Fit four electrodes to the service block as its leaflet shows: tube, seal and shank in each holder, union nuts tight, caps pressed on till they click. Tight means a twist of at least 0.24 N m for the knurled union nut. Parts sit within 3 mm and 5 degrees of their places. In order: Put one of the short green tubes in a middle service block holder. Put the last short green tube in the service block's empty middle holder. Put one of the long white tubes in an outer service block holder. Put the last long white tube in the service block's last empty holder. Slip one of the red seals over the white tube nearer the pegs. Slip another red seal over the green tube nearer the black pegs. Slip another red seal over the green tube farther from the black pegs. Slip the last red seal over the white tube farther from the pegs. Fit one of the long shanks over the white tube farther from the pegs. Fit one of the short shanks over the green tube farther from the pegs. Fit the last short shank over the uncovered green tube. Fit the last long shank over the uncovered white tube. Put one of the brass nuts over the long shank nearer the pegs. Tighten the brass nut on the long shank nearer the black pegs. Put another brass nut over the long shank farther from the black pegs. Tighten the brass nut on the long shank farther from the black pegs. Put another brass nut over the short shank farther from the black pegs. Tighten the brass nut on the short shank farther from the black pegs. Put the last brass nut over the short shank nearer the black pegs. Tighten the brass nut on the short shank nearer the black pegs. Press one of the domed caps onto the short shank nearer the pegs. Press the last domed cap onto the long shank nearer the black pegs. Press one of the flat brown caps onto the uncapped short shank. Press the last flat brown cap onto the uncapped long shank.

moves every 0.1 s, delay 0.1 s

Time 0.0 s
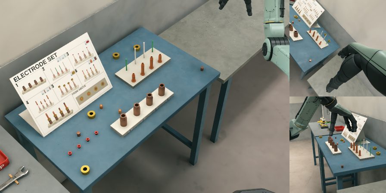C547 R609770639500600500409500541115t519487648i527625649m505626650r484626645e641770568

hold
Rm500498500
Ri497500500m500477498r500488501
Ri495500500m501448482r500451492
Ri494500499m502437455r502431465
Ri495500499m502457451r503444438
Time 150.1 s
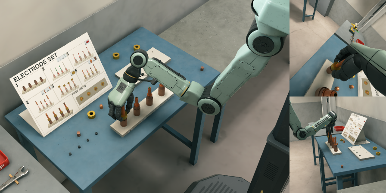C547 R478826525500600500432500427031t520530649i531580650m508580650r487548580e570796518

R501500500499503500500t501511498i499495498m500496498r500500497
R501500500499518500500t501514497i499493498m500494498r500500496
R500500500500533500500r500500496
R500500499501538500500i499493498m499494498r500500496
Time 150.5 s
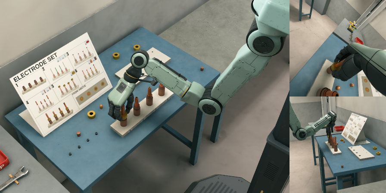C547 R478827525500600499424500435029t519531649i531579650m508579650r487548577e573797517

R500500499501537500500r500500497
R500500500500535501500r500501497
R500500500500534501500t503513497r500501497
R500500500501533500500
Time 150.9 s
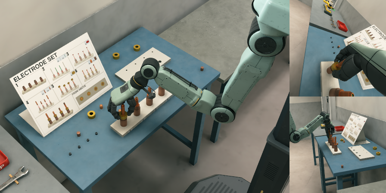C547 R478827525501600499401501487028t518531649i531579650m508578649r486549573e584800510

R500500500501533500500r500501497
R500500499501533500500
R499500499501533500500
R499500500500534500500r500501498
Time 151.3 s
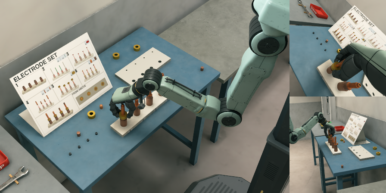C547 R479827525501600500407501537028t519532648i531579650m508578649r486550569e587801506

R499500500500534500500t503512498
R499500500501535500500t501506499i500497499m500498499r500501500
R499500500501538500500t499500500i500501500m500501500r500499501
R499500500500521499500t500500499
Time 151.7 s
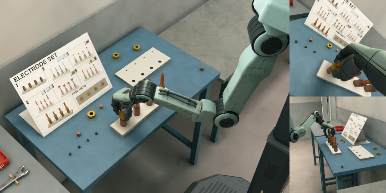C547 R479827525500600500439500579028t519531649i531579649m508578649r486551567e582800504

R499500500500489499500t501500500i500501500m500501500
R500500500500468499500t501500500i500501500m500501500
R501499500500464500500t500499500i500502500m500502500
R501500501500465500500t500497500i500504500m500504500
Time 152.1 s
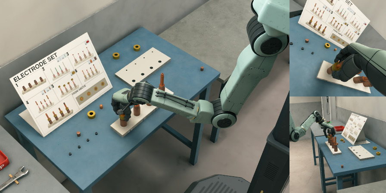C547 R478827525500600500435500576032t519529649i531580650m508580649r486550568e582800504

R500501500500465500500r500500501
R499500500499465500500i500503500m500503500r500499506
R500500500499466500500t501500500r500499507
R501500500499467501500m501502500r500499507
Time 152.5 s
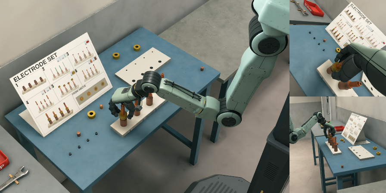C547 R478827525501600500406501533039t519526649i531584650m508584649r486550571e587800506

R501500500499467501500r500499505
R500500500500467500500
R499500500500465500500r500500502
R500500501499463500500t500502500i500499500m500498500
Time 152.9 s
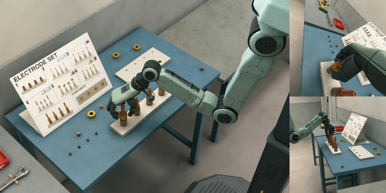C547 R479827525500600501402500483040t519527649i531585650m508586649r487548578e584800510

R500500501499461500500t500505500i500496500m500496500
R500499500499463499500t500505500m500496500
R500499500499477499500t500505500i500496500m500496500
Rt500499500i500496500m500496500
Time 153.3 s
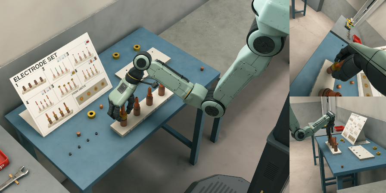C547 R479827525500600500427500432033t520530649i531582650m508582649r487548579e572796517

R500499500500499500500m500496500
Ri500501500m500495500
R500500500500503500500t500505499i500499499m500499499
R500501500500517499500t501510498i499497499m499498498r500500498
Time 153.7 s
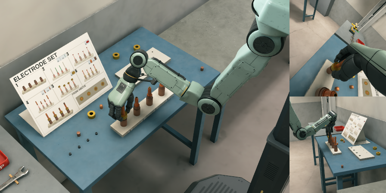C547 R478826525500600500432500427031t519529649i531580650m509579650r487548579e570796518

R501501500500533499500r500500496
R501500500500538500500i499497500
R500500499500537501500t501509498i499495499m500496499r500500497
R500500499501536501500t502510498i499494499m500495499r500500497
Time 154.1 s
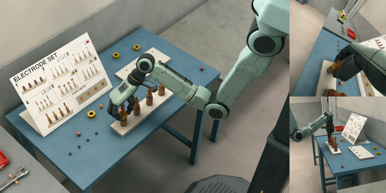C547 R479827525501600500408501460029t519532648i531580650m508579649r487548576e579799513

R500500500501534501500t502512498i499494499m500495499r500500497
R500500500500533501500r500501497
R500500500500533500500r500501497
R499500499501533500500r500501497
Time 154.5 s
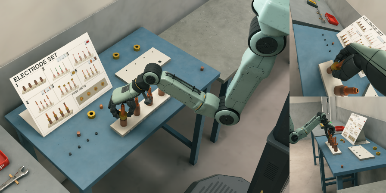C547 R479827525500600499401500513028t519532649i530580650m508578649r487549572e587800508

R499500499501533500500
R499500500501533500500t502512497r500501498
R499500500500534500500t502511497
R499500500500536499500t501506499i500497499m500498499
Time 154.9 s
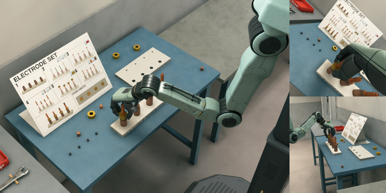C547 R479827525500600500420500560028t519532649i530579650m508578649r486550569e586800505

R499500500500538499500t500500501i500501500m500501500r500499501
R499500500501520499500t500499500
R499500500501488499500i500501500m500501500
R500500500500469499500t501500499i500502500m500501500
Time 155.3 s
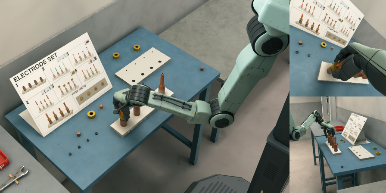C547 R478827525500600500455500589031t518530649i530580650m508579650r487550569e577799503

R502500501500464500500t501500500i500502500m500502500
R501500501500464500500t500496500i500505500m500505500r500500501
R500500500499465500500t500496500m500505500r500499505
R499500499499466501500t500498500r500499507
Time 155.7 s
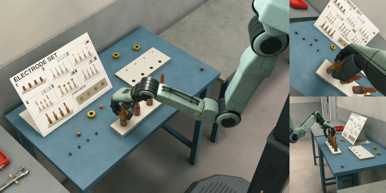C547 R479827525501600501417500556035t519528649i530583650m508582650r487549569e586800505

R500501500500467501500t501500500r500499507
R501500501500467500500r500500505
R500499500499467500500
R499500500499466500500
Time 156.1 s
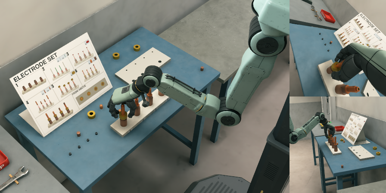C547 R479827525500600501400500508040t519526649i531586650m508585650r487548578e587800508

R500500500499465500500r500500501
R500500500499464500500t500502500i500498500m500498500
R500500501499461500500t500505500i500495500m500496500
R500499501499462500500t500505500m500496500
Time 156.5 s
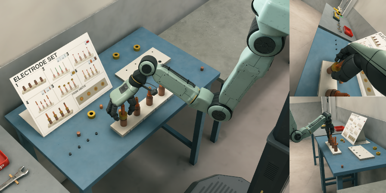C547 R478827525500600500410500456039t519527649i531585650m508585650r487548579e579799513

R500499500500477500500t500505500i500495500m500496500
R500500500500492499500t500501500i500495500m500496500
Rt500499500i501500500m500496500
Rt500501500i500499500m501500500
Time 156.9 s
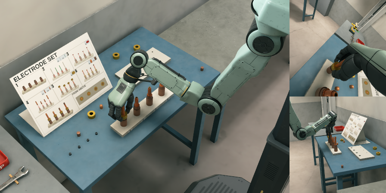C547 R478827525500600500432500427030t520530649i531580650m508580650r487548580e571796518

R500500500t500507498i499497499m500499499r500500499
Rt501511498i499495499m500497499r500500496
R500500500500509500500
R500500500500526500500r500500496
